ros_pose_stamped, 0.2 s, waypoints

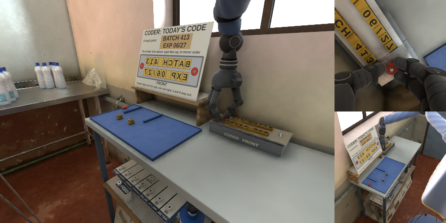R 864 -267 66, 1 0 -100, -84 55 -1, 13, tips 0 -19 175, 15 15 176, -15 18 177. Base. Camera 313 -606 320, 58 73 -36, 78 -63 -2
pose: {position: {x: 0.8643, y: -0.2668, z: 0.0660}, orientation: {x: -0.477, y: 0.879, z: -0.001, w: 0.006}}
gripper: {position: 0.0130}
thumb: {thumb_x: 0.0000, thumb_y: -0.0188, thumb_z: 0.1745}
index: {index_x: 0.0152, index_y: 0.0150, index_z: 0.1762}
middle: {middle_x: -0.0152, middle_y: 0.0183, middle_z: 0.1767}
base: {forward: 0.0000, left: 0.0000, turn_left: 0.000}

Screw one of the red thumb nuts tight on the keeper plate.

pose: {position: {x: 0.8645, y: -0.2666, z: 0.0622}, orientation: {x: -0.484, y: 0.875, z: 0.000, w: 0.006}}
gripper: {position: 0.0157}
thumb: {thumb_x: 0.0000, thumb_y: -0.0202, thumb_z: 0.1746}
index: {index_x: 0.0152, index_y: 0.0165, index_z: 0.1762}
middle: {middle_x: -0.0152, middle_y: 0.0197, middle_z: 0.1768}
